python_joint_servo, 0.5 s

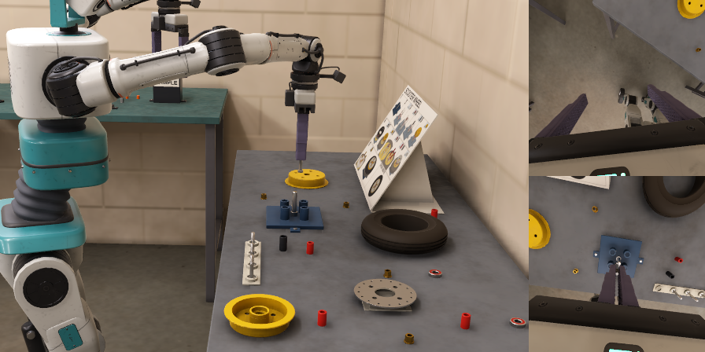R joints 107 21 -113 60 113 -85 55, 589 -178 1018, -1 0 -100, -35 -94 0, 6. L joints 131 64 -104 105 -66 108 -119, 388 335 1153, 0 0 -100, 32 -95 0, 128. Torso joints 391. Base. Camera -102 -1702 1486, 35 89 -30, 93 -36 2
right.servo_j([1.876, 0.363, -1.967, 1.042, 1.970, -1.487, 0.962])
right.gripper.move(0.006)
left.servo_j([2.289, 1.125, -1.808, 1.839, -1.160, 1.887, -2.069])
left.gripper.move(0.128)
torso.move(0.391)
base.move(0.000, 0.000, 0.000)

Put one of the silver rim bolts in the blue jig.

right.servo_j([1.742, 0.308, -1.964, 0.962, 1.904, -1.387, 0.951])
right.gripper.move(0.000)
left.servo_j([2.288, 1.127, -1.807, 1.839, -1.159, 1.886, -2.070])
